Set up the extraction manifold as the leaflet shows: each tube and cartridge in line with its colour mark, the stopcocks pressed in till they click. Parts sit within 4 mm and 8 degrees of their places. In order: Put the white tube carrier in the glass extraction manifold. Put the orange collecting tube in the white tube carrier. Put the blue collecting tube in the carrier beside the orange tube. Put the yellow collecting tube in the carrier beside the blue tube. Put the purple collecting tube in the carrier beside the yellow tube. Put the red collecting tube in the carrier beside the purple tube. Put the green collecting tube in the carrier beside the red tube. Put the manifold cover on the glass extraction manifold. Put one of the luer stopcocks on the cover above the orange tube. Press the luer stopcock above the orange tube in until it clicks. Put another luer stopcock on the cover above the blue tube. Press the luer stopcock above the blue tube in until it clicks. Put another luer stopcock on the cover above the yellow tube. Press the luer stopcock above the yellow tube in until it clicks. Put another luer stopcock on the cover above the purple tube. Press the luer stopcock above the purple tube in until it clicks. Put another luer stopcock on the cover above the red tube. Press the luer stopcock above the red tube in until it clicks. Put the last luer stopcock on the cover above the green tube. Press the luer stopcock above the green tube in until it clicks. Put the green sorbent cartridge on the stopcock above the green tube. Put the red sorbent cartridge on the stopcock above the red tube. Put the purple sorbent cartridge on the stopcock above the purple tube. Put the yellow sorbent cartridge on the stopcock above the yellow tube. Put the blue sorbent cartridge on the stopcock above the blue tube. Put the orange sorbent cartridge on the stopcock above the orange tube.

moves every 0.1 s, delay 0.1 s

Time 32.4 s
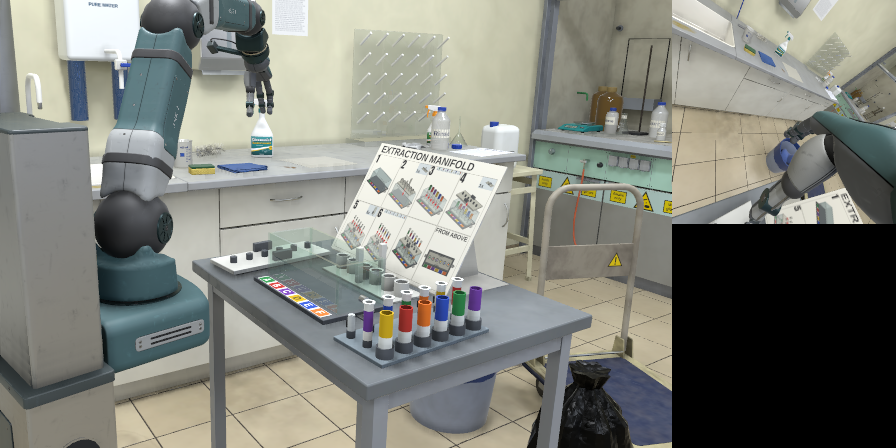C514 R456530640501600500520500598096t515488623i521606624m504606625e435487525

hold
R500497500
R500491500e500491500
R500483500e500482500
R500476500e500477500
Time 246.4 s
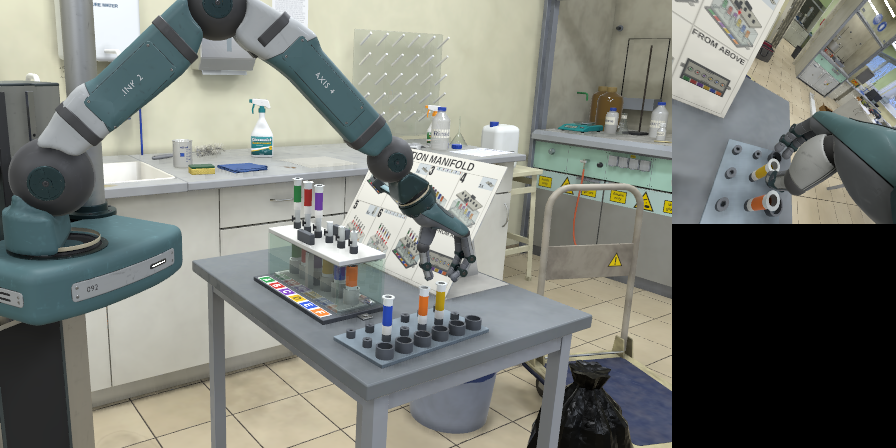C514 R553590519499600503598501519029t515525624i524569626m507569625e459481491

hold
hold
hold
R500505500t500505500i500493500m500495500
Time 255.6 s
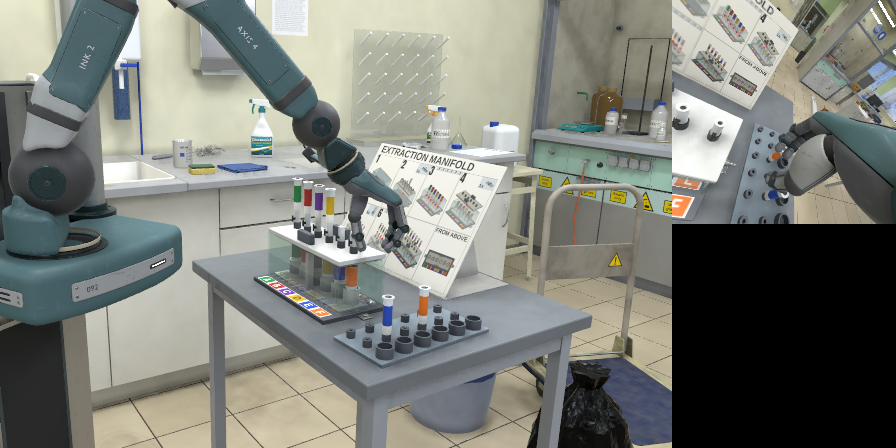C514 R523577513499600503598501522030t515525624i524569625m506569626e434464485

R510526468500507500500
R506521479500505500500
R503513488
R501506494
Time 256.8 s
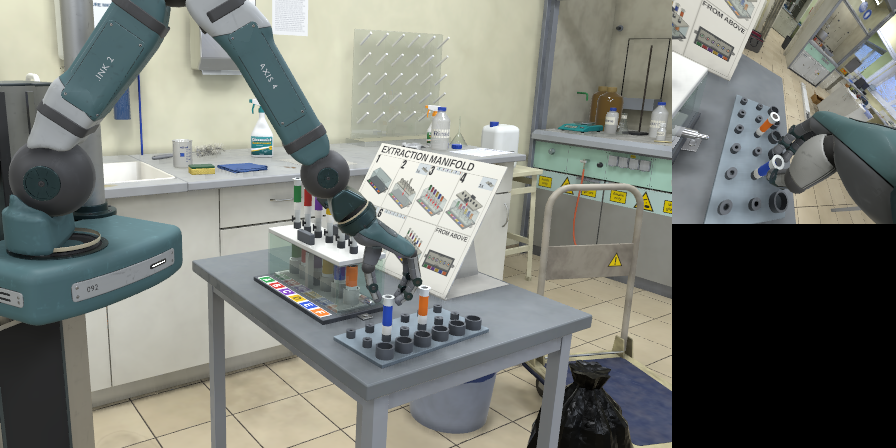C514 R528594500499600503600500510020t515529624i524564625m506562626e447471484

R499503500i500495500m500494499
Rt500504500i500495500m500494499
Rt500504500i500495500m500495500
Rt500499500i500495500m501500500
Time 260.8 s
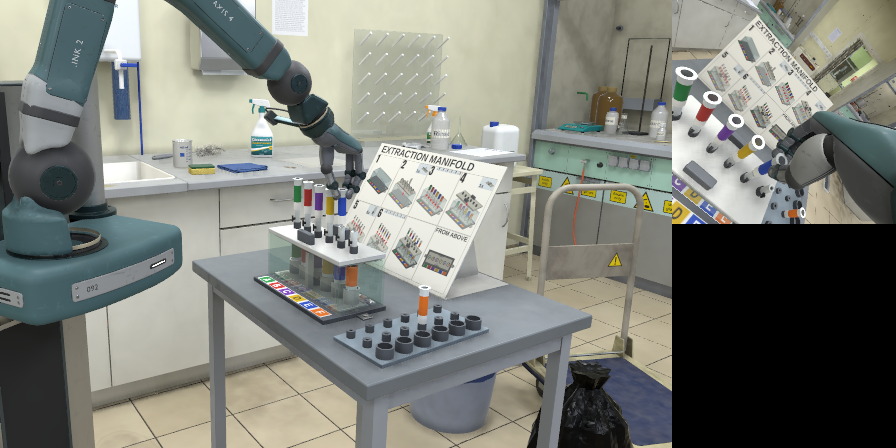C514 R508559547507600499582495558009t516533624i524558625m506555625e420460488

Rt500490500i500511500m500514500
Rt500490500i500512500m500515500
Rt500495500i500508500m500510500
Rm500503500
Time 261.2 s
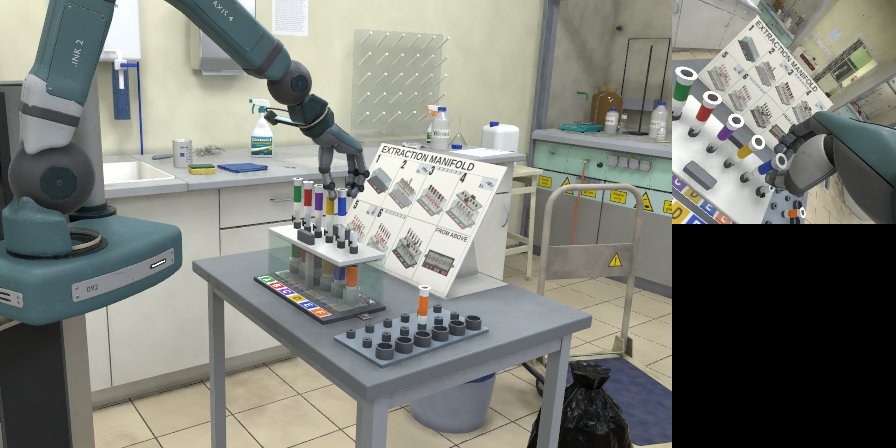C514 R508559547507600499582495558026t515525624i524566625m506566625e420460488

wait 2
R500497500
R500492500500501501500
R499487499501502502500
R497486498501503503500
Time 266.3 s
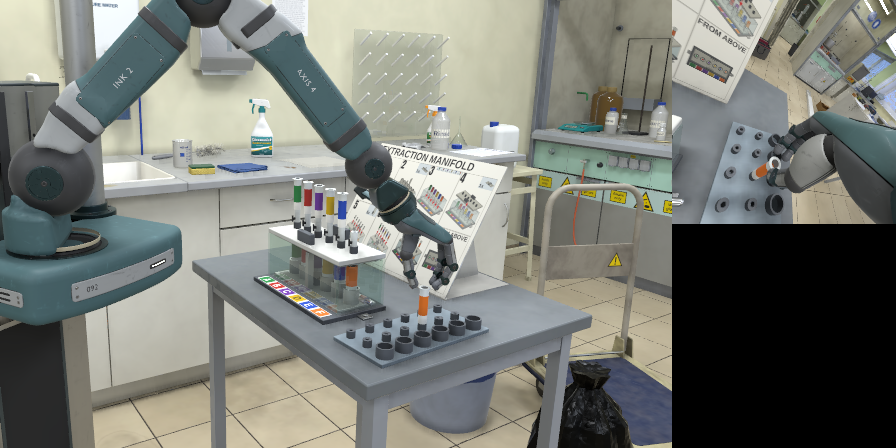C514 R544592512499600503599500517021t516529624i524565625m506564625e456477489

Ri500495500m500495500
R500503500t500504500i500495500m500495500
Rt499504500i500495500m500495500
Rt499504500i500495500m500495500
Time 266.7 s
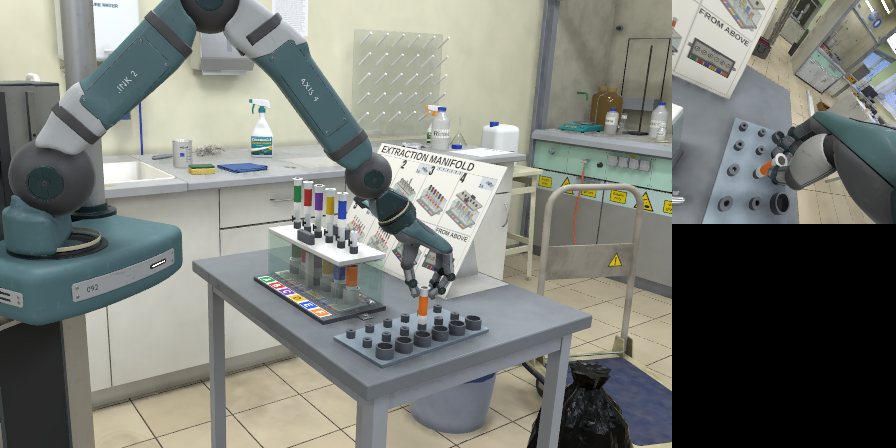C514 R545595512499600503599500517012t516533624i524559625m506559625e457479489

Rt500502499i500499499m500499499
R500499500t501508497i499497498m500497498
R499491500t502514495i499495498m500495497
R498482502t501514495i498494498m500494497
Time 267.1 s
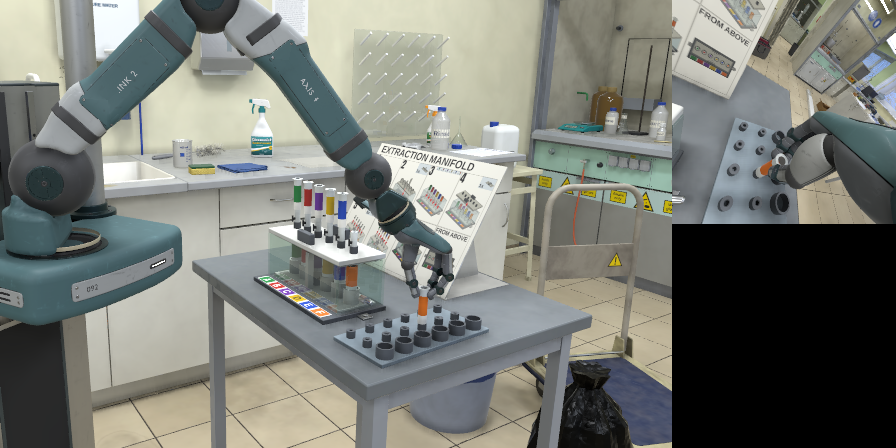C514 R544595512499600503599500517009t515534624i524557625m506557625e457479489

R493474508500498500500i498493498m500493497
R487469514500496499500t501512496
R480465520500494499500
R474464524500493499500
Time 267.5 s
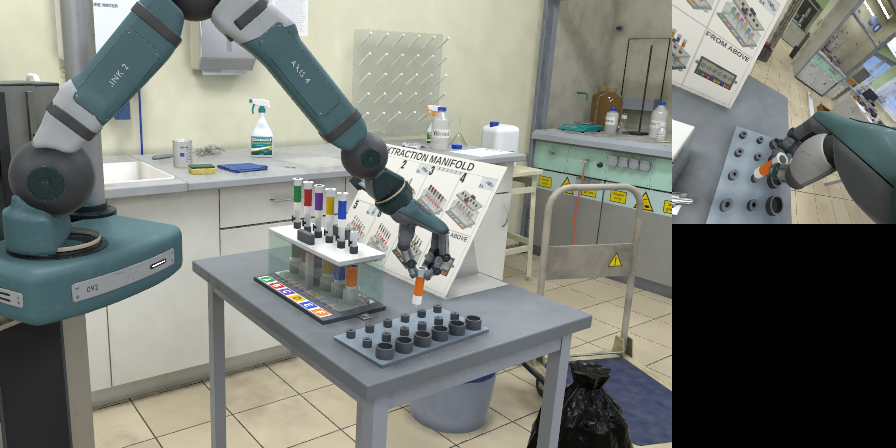C514 R542585515500600503598499519007t516536624i523558625m507557625e451474489

R472464526500492499500
R471465526500492498500
R469466526500492499500
R468467525500492499500
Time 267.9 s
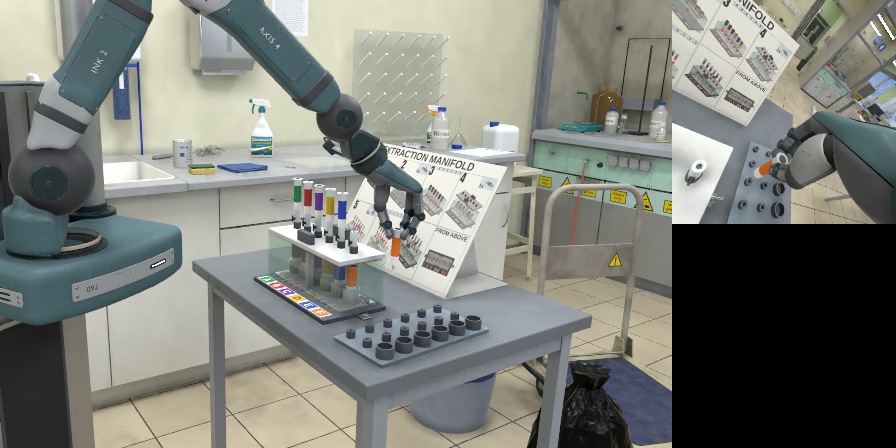C514 R531570525502600503595497530007t516536624i523557626m507557625e436466489

R468470524500492499500
R470474522500493499500
R475485517500494499500
R482495512500496499500
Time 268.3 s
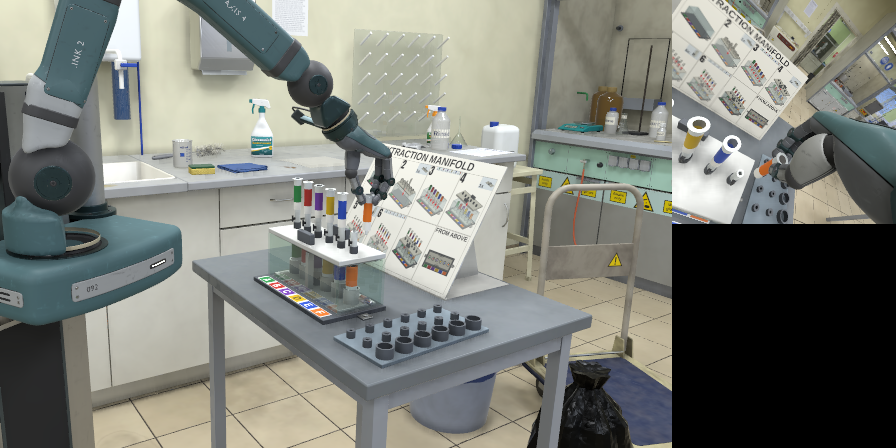C514 R518558534504600503591495540007t516536624i523557625m507557625e423461486

R491501507500498500500
hold
R499500501
hold
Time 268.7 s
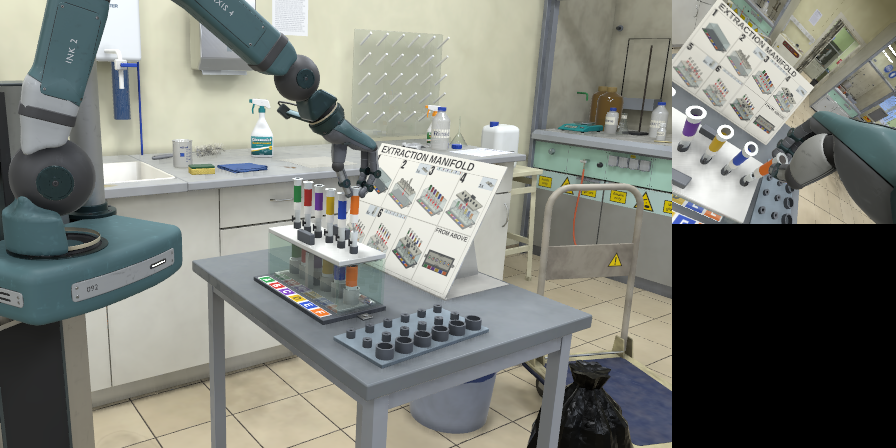C514 R514557538505600503590494544007t516536624i523557625m507557625e420460486

hold
R500501500500499499500
R501502500499497498500
R501503500499497498500
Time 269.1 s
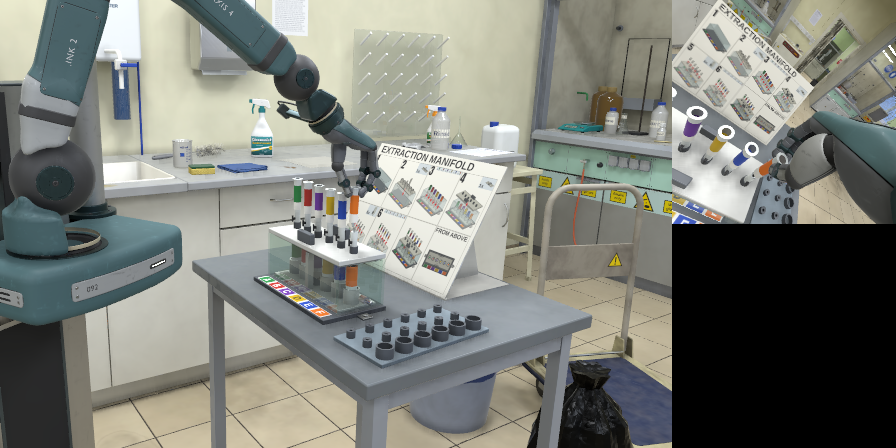C514 R513557538505600503590494544007t516536624i523557625m507557625e419460486

R500505500
R500506500
R500506500
hold
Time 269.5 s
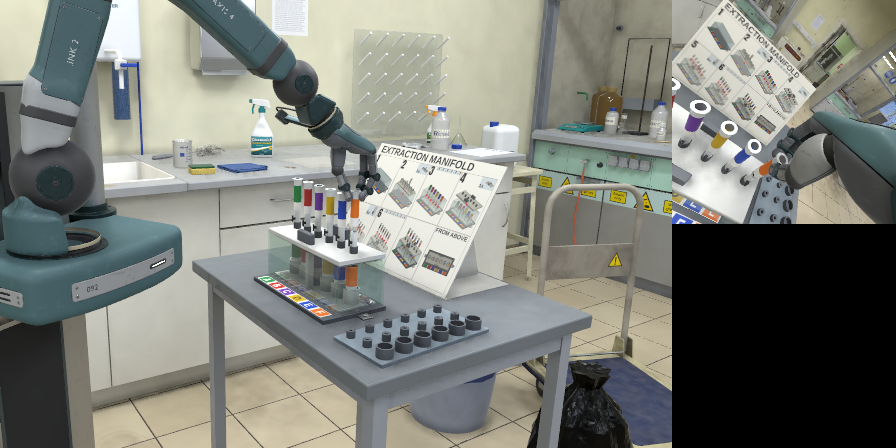C514 R514558538507600502588493546007t516536624i523557625m507557625e420460486

R500502500500500500500
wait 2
Rt500509497i499494498m499494497
Rt500503499i500498499m500498499
Rt500499500i500501500m500501500
Rt500497500i500504500m500504500
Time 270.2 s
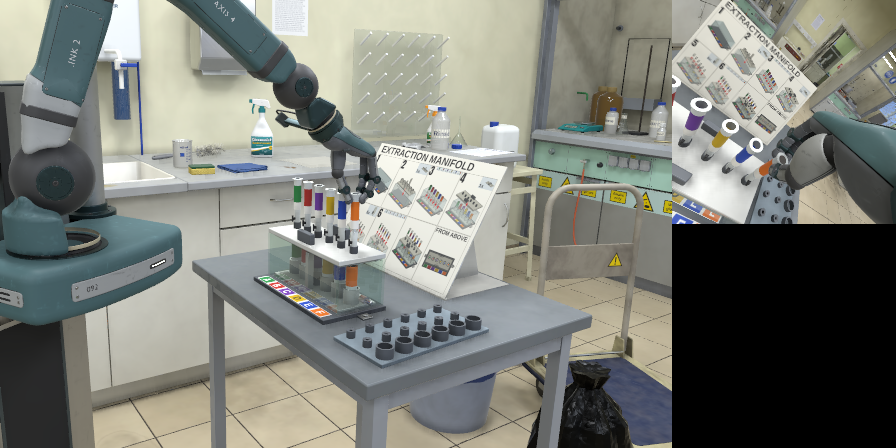C514 R514560538507600502588493546008t516535624i524558625m506557625e421460487

Rt500495500i500505500m500505500
Rt500489500i500512500m500513500
Rt500492501i500509500m500510500
Ri500506500m500506500
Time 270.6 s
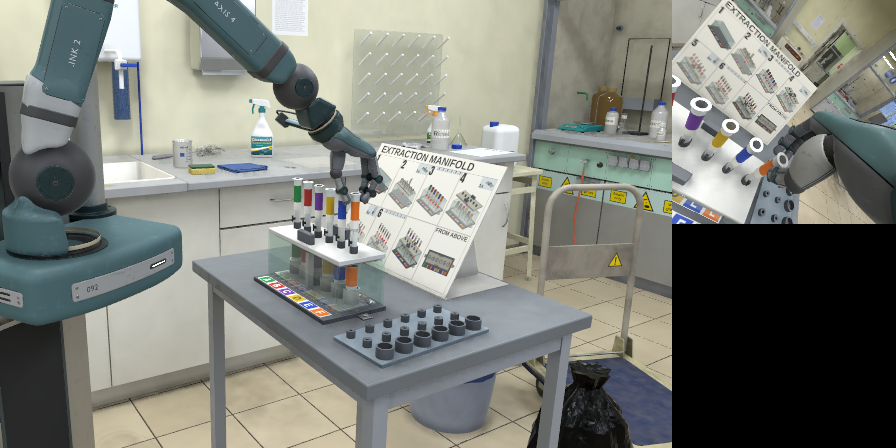C514 R514560538507600502588493546024t516528624i524566626m507566625e421460487

Rt499499500i500501500
hold
R500498500
R500494500
R500489499500500501500
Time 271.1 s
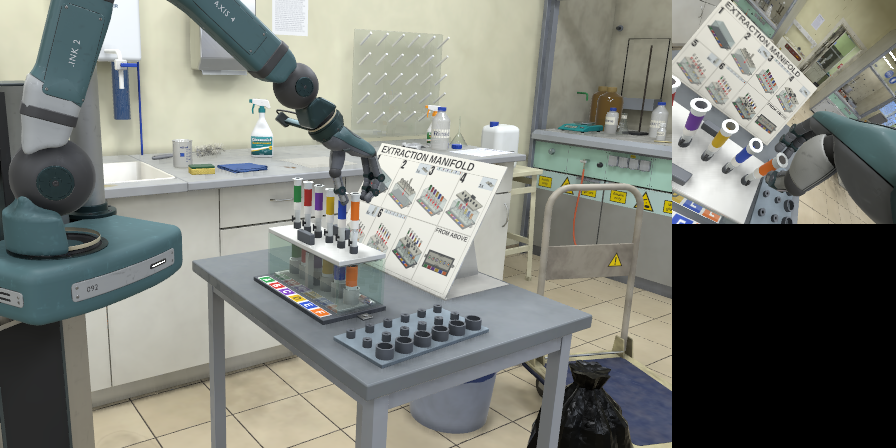C514 R514559538507600502588493546029t515525624i524569625m506569625e421460487

R498487499499500503500
R495487498499501504500
R490491496499501504500
R487495494499501504500
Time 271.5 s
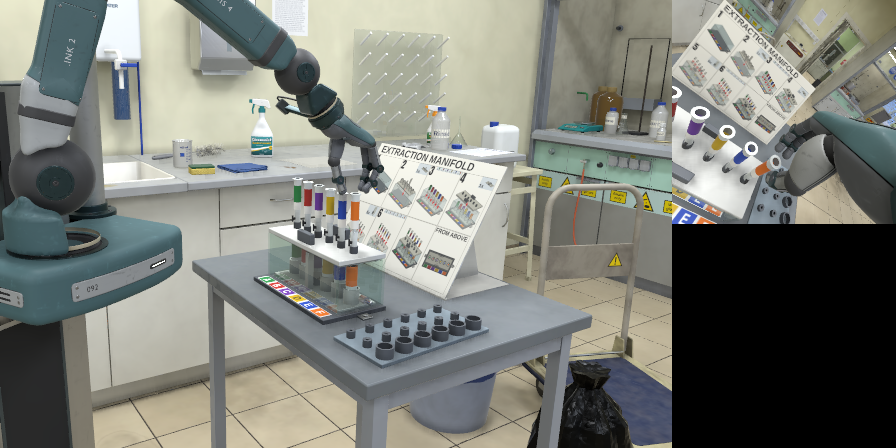C514 R512554537503600501589497546029t515525624i524569625m506569625e418460485

R490498495499500503500
hold
hold
hold
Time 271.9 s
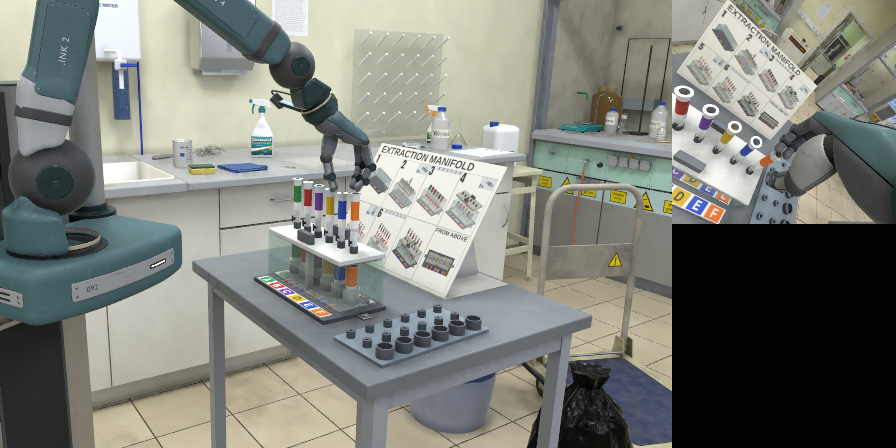C514 R509553536500600500589500545029t515525624i524569625m506569625e416459484

R500502500
R500504499500500500500
R500508499
R500511499
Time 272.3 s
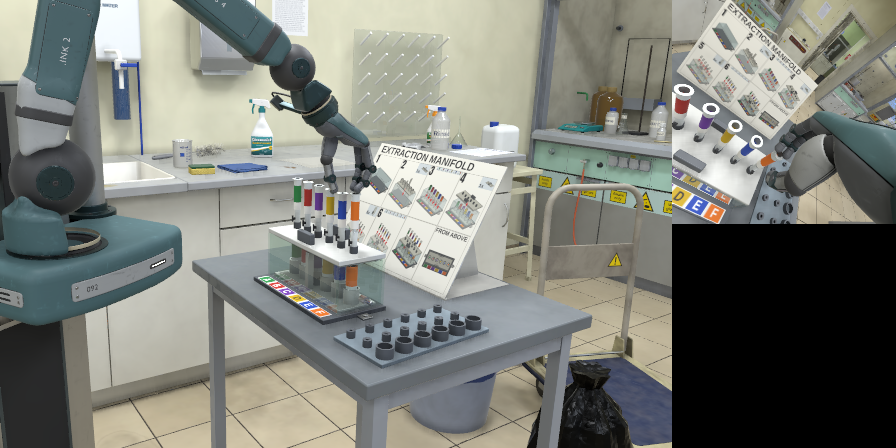C514 R509555536500600500589500545029t515525624i524569625m506569625e416459484

R500513499
R501513499
R500510499
R499510499i500502501
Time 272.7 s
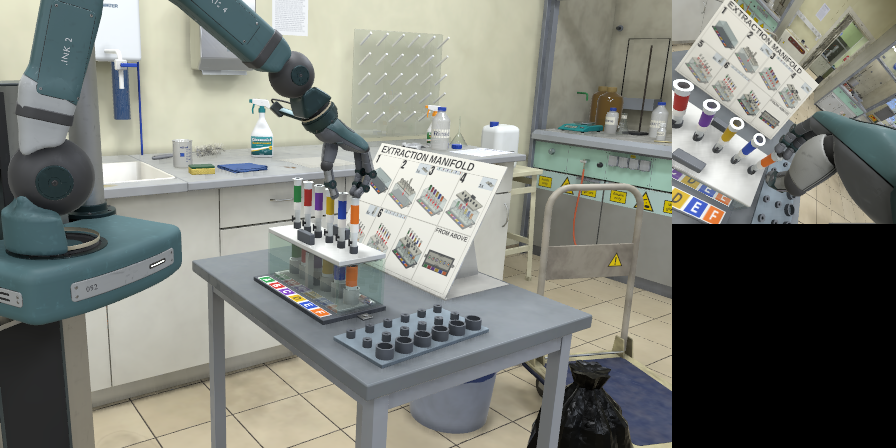C514 R509557536501600501589498545028t515525624i524567625m506567625e417459485

Ri500503501m500502501
hold
R499509498i500504501
R499505498m500503502
R499501498i501504502
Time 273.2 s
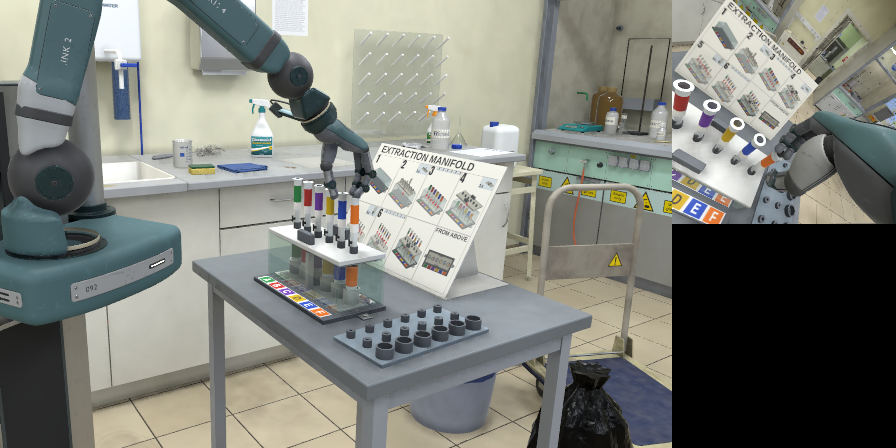C514 R509557536502600501589498545028t515525624i523567625m506568625e417459485

R499496498
R500493499i501503501
R500493500i500500499
Ri499498499m500499499
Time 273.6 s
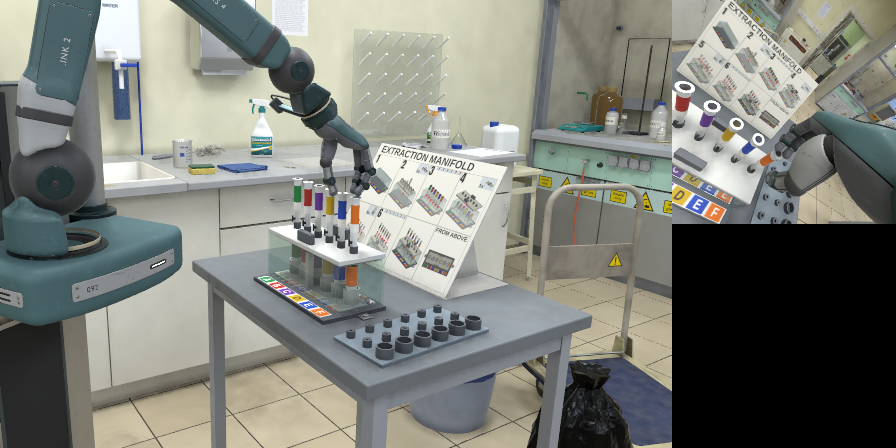C514 R509555535500600500589500545031t515525624i524571626m506570626e416459484

hold
Rm500499499
R500499499t500493501i500506500m500506500
R500491499t500482500i500517500m500517500
R499482500t500483500
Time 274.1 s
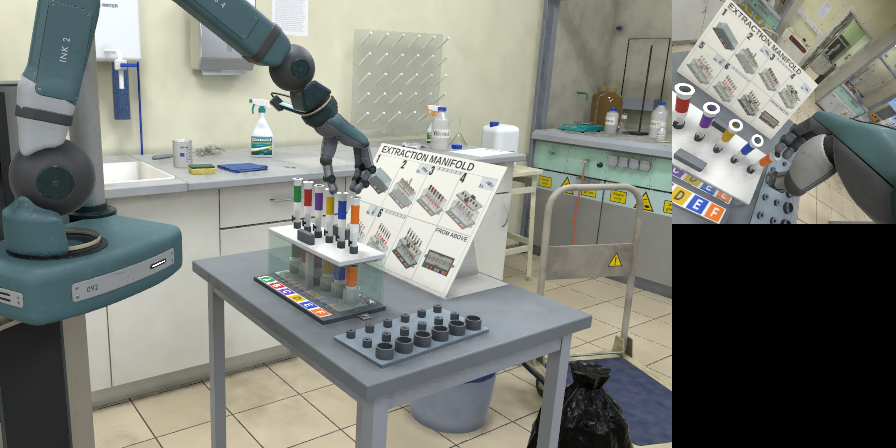C514 R509554535500600500589500545031t515524624i523570626m506570625e416459484

R495472500
R491465500500499500500
R485464499500498500500
R481467499500498500500
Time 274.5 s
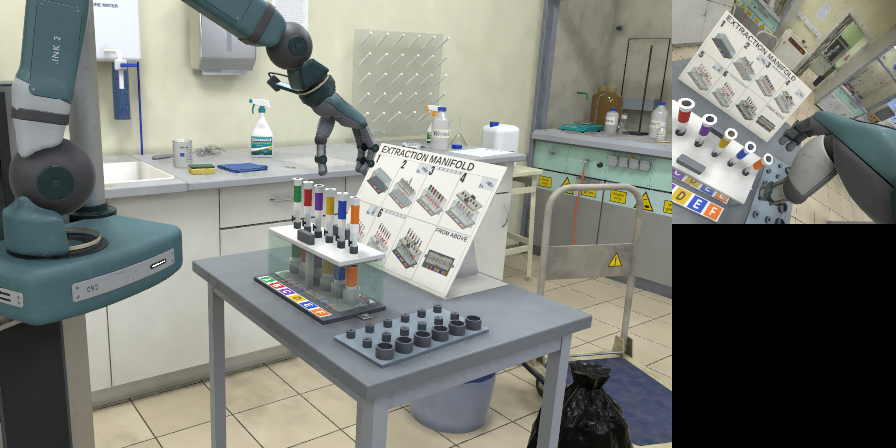C514 R507544535500600500589500546063t515508624i524586626m506586625e410458481

R482474499500498500500
R486481500
R492491500
hold
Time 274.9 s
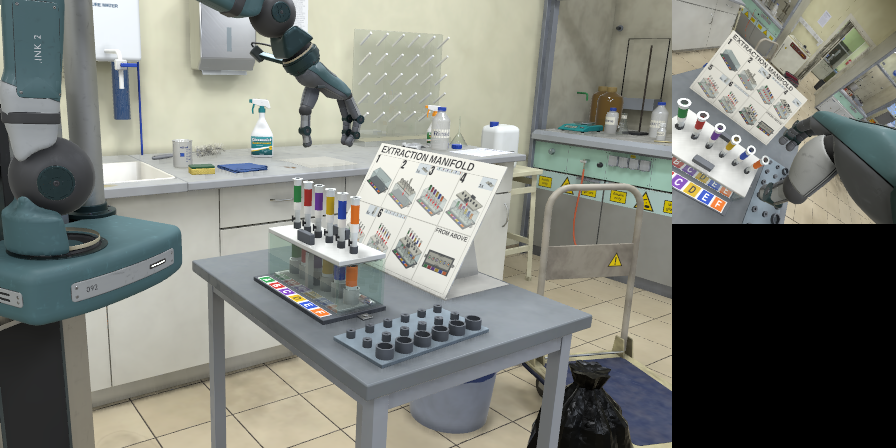C514 R500532535500600500588500548064t515507624i524586625m506586625e401458477

hold
hold
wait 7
R500499500
hold
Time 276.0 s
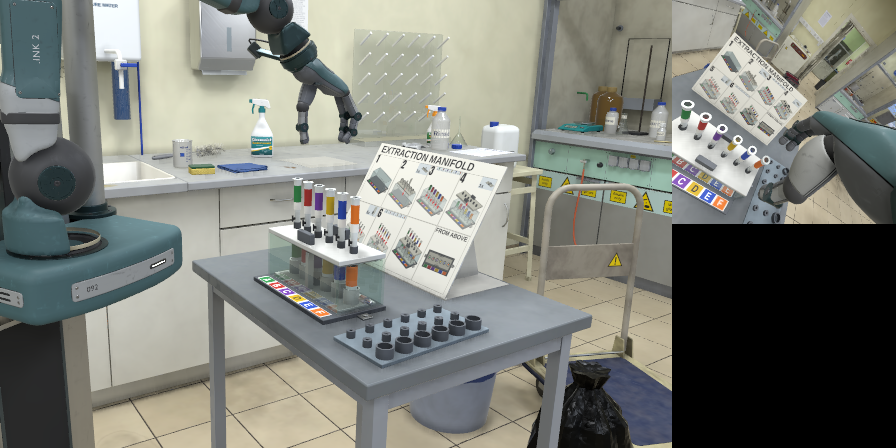C514 R499532535500600500588500548064t515507624i524586625m506586625e401458476

hold
hold
hold
hold
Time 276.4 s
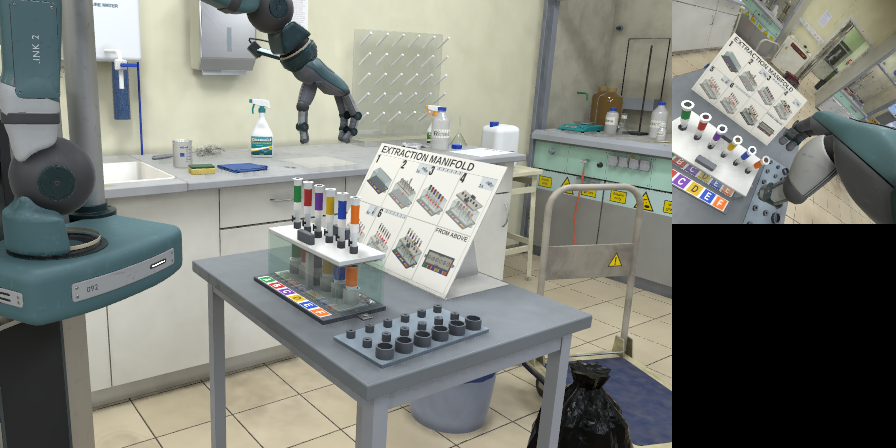C514 R499532535500600500588500548064t515507624i524586625m506586625e401458476

done
